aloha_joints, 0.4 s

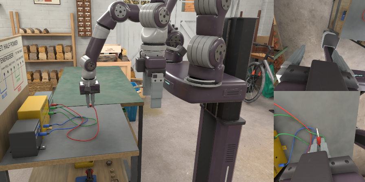R joints -6 41 34 80 -22 28 108, 471 -186 96, 0 -18 -98, -99 -13 3, 13. L joints 29 -2 13 133 0 36 -29, 277 308 303, 0 0 -100, 0 -100 0, 94. Torso joints 796. Base. Camera 427 898 517, -17 -94 -31, -98 17 2
[0.505, -0.027, 0.224, 2.325, 0.001, 0.620, -0.506, 1.00, -0.102, 0.715, 0.588, 1.404, -0.388, 0.487, 1.892, 0.13, 0.796, 0.000, 0.000, 0.000]

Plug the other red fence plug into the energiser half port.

[0.506, -0.027, 0.224, 2.325, 0.001, 0.620, -0.507, 1.00, -0.083, 0.845, 0.460, 1.308, -0.247, 0.480, 1.209, 0.01, 0.796, 0.000, 0.000, 0.000]
